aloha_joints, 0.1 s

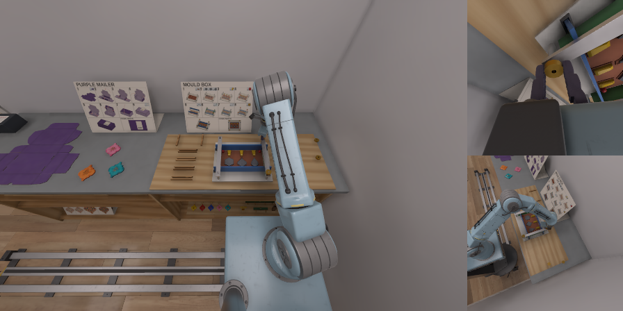R joints -16 52 -24 91 14 51 81, 631 9 93, 0 0 -100, -91 41 0, 25. Torso joints 522. Base. Head 0 54. Camera 13 184 740, 59 0 -81, 0 -100 0
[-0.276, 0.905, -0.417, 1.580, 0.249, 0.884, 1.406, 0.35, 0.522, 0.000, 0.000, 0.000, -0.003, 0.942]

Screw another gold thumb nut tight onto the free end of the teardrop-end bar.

[-0.355, 0.935, -0.557, 1.596, 0.391, 0.929, 1.773, 0.21, 0.522, 0.000, 0.000, 0.000, -0.003, 0.942]
